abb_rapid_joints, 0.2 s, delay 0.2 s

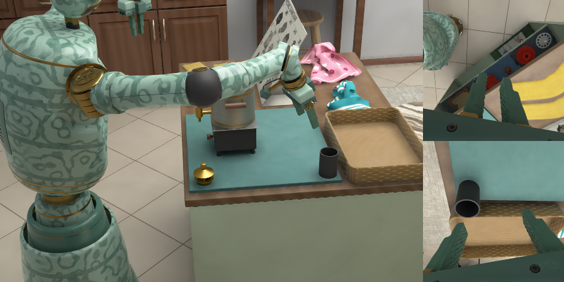R joints 123 51 -113 77 116 -78 51, 665 -377 182, 36 0 -93, 5 100 1, 74. L joints 118 73 -79 123 162 -139 36, 402 330 257, -1 0 -100, 95 32 -1, 19. Torso joints 215. Base. Camera -177 -1683 1024, 33 79 -51, 91 -41 -4
T_ROB_R: MoveAbsJ [123.3,50.7,-113.2,77.5,116.4,-78.1,51.1], vmax, fine, tool0;
T_ROB_R: g_MoveTo 74.2;
T_ROB_L: MoveAbsJ [118.0,72.9,-78.5,123.3,161.5,-139.1,35.5], vmax, fine, tool0;
T_ROB_L: g_MoveTo 19.2;
Set_torso [214.9];
Set_base [0.0,0.0,0.0];

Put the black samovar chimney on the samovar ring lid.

T_ROB_R: MoveAbsJ [112.6,49.2,-110.1,63.6,111.2,-66.2,38.7], vmax, fine, tool0;
T_ROB_L: MoveAbsJ [118.1,72.9,-78.5,123.3,161.6,-139.2,35.6], vmax, fine, tool0;
